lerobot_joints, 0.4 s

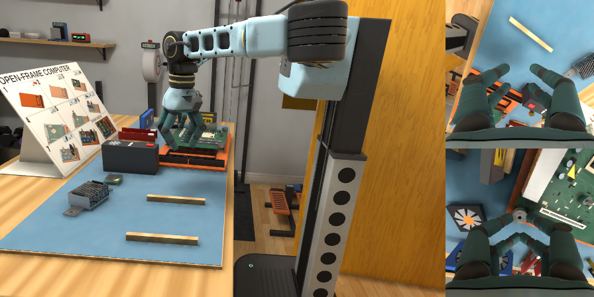R joints 90 37 -109 96 -96 66 130, 494 -138 53, 8 4 -100, -36 93 0, 16, tips 18 -16 130, 19 16 130, -19 5 127, -19 -4 127. L joints 111 77 -117 120 91 -82 -106, 402 319 143, 0 0 -100, 84 54 0, 30, tips 19 23 131, 19 -23 131, -19 -23 131, -19 23 131. Torso joints 749. Base. Camera 289 1030 396, 1 -94 -35, -100 -4 6
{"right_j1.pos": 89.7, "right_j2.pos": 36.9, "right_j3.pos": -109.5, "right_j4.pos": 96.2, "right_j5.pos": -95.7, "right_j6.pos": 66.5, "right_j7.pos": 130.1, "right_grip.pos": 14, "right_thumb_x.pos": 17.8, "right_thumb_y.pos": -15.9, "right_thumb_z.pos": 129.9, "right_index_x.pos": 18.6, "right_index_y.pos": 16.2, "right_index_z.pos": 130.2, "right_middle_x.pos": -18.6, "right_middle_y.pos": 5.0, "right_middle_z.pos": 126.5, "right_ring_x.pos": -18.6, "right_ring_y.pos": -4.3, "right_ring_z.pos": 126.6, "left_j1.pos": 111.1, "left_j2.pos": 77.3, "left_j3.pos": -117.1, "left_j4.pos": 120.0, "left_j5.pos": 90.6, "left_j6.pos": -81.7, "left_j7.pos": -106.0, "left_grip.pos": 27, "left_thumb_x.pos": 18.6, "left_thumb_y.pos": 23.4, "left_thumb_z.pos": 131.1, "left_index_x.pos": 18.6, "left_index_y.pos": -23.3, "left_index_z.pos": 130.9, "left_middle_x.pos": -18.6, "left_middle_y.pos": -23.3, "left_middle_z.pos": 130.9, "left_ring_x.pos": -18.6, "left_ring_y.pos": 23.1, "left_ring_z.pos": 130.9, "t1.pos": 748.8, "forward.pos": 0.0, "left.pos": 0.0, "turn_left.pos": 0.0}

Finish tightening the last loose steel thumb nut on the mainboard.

{"right_j1.pos": 89.9, "right_j2.pos": 37.0, "right_j3.pos": -109.4, "right_j4.pos": 96.4, "right_j5.pos": -95.7, "right_j6.pos": 66.7, "right_j7.pos": 130.9, "right_grip.pos": 1, "right_thumb_x.pos": 18.3, "right_thumb_y.pos": -7.8, "right_thumb_z.pos": 125.9, "right_index_x.pos": 18.6, "right_index_y.pos": 2.7, "right_index_z.pos": 123.2, "right_middle_x.pos": -18.6, "right_middle_y.pos": -4.0, "right_middle_z.pos": 120.5, "right_ring_x.pos": -18.6, "right_ring_y.pos": 5.7, "right_ring_z.pos": 120.6, "left_j1.pos": 110.3, "left_j2.pos": 76.0, "left_j3.pos": -117.1, "left_j4.pos": 118.1, "left_j5.pos": 90.7, "left_j6.pos": -80.5, "left_j7.pos": -100.1, "left_grip.pos": 42, "left_thumb_x.pos": 18.6, "left_thumb_y.pos": 32.3, "left_thumb_z.pos": 131.1, "left_index_x.pos": 18.6, "left_index_y.pos": -32.3, "left_index_z.pos": 130.9, "left_middle_x.pos": -18.6, "left_middle_y.pos": -32.2, "left_middle_z.pos": 130.9, "left_ring_x.pos": -18.6, "left_ring_y.pos": 32.1, "left_ring_z.pos": 130.9, "t1.pos": 748.9, "forward.pos": 0.0, "left.pos": 0.0, "turn_left.pos": 0.0}
